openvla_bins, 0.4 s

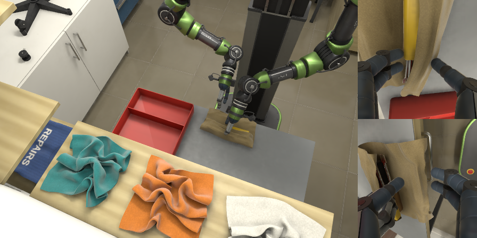R 207 -80 1321, -8 83 55, 40 -48 78, 40, tips 0 -29 145, 12 28 146, -12 28 147. L 227 39 1250, -15 57 81, -35 73 -58, 41, tips 0 30 146, 12 -29 146, -12 -29 146. Base. Camera 1183, -8 -48 -88

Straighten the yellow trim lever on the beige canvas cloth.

128 128 128 128 128 128 81 128 128 128 128 128 128 128 128 128 128 129 129 128 128 128 80 128 127 128 128 128 129 128 128 128 128 128 128
